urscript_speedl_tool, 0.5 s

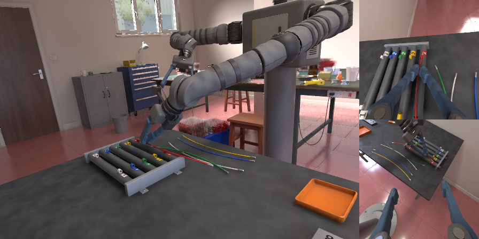R -22 148 1012, -25 73 -64, -96 -25 10, 124. L -145 282 745, -62 69 36, 72 31 62, 2. Camera 339, -3 28 96, 100 9 0

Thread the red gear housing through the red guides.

speedl(in_tool([0.000, 0.000, 0.000, 0.00, 0.00, 0.00]), a=5) # right
rq_move(0) # right
speedl(in_tool([0.033, 0.005, 0.032, 0.09, -0.02, 0.13]), a=5) # left
rq_move(255) # left
